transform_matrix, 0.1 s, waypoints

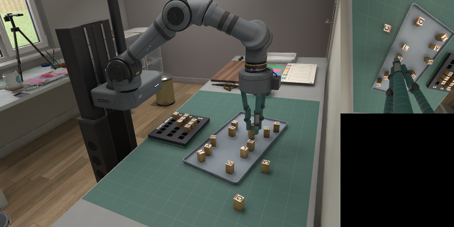R 630 -41 94, 2 -1 -100, -54 -84 0, 24. Base. Camera 791 -808 546, -48 76 -44, 87 48 -11
matrix: 0.842 -0.540 0.019 0.630 -0.540 -0.842 -0.014 -0.041 0.024 0.002 -1.000 0.094; gripper: 0.024
base: 0.000 0.000 0.000

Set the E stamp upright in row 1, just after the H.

matrix: 0.730 -0.683 0.004 0.538 -0.683 -0.730 -0.003 -0.050 0.005 -0.001 -1.000 0.094; gripper: 0.014
